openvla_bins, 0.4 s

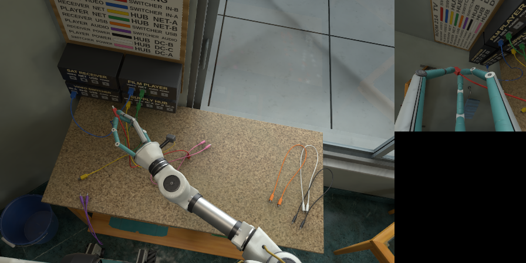R -244 -42 1040, -62 -67 40, -20 63 75, 13, tips 0 -22 200, 8 3 200, -7 5 200. Base. Camera 1419, 8 -44 -89

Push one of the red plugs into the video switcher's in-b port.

140 121 124 130 133 132 13 128 128 128 128 128 128 128 128 128 128 128 128
